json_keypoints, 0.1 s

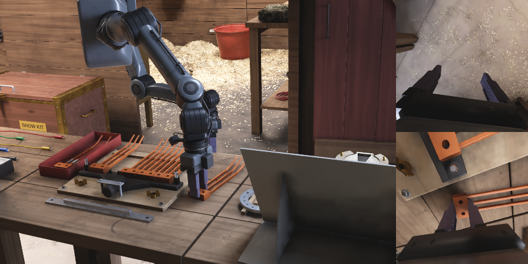R 257 -818 874, 0 0 -100, 64 76 0, 29. L 385 -72 699, 0 0 -100, 0 100 0, 94. Base. Camera 143 -2182 1561, 8 93 -35, 99 -11 -6
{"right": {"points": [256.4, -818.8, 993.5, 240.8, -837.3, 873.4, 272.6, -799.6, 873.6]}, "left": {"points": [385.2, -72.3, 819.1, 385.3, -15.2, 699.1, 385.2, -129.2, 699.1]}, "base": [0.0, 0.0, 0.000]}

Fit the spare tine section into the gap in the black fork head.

{"right": {"points": [256.4, -818.8, 997.0, 250.2, -826.1, 877.0, 263.1, -810.7, 877.1]}, "left": {"points": [385.3, -72.1, 819.0, 385.4, -15.0, 699.0, 385.3, -129.0, 699.0]}, "base": [0.1, -0.1, 0.000]}
